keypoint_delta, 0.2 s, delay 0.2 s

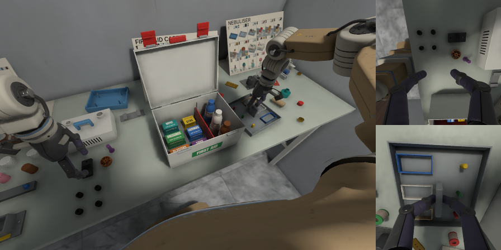R 316 517 498, 0 100 0, -86 -1 -50, 5, tips 0 -11 145, 0 11 146. L -294 392 170, 0 100 0, -38 0 92, 49, tips 0 33 146, 0 -32 146. Base. Camera 565, 0 80 61, 100 0 0

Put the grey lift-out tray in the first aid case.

R500432501494499498506499500t500522487i500466478 L500500500502500496498500504t500500500i500500500
